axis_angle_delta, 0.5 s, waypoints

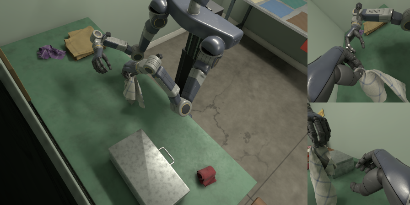R 475 -183 1061, -10 81 -58, 80 42 43, 38, tips 15 20 124, 21 73 125, 4 74 125, -12 74 122, -28 76 109. L 430 -7 1135, 2 -14 -99, -19 97 -14, 0, tips 15 -48 121, 21 -59 126, 5 -57 125, -13 -53 122, -27 -54 109. Base. Camera 936 664 2041, -43 -40 -80, -77 63 10

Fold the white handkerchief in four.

right position: -0.6 0.5 1.1; rotation: 0.28 0.75 -0.60 9.1; gripper: 3.6; thumb: 0.0 0.2 0.0; index: 0.0 0.0 0.0; middle: 0.0 -0.1 0.0; ring: 0.0 -0.1 0.0; little: 0.0 -0.1 0.0
left position: 0.1 0.5 0.3; rotation: 0.01 -0.03 1.00 12.8; thumb: 0.3 -1.8 -0.9; index: -0.1 1.7 -0.7; middle: 0.0 0.7 -0.3; ring: 0.0 0.0 0.0; little: 0.0 0.0 0.0
base: 0.0 0.0 0.0
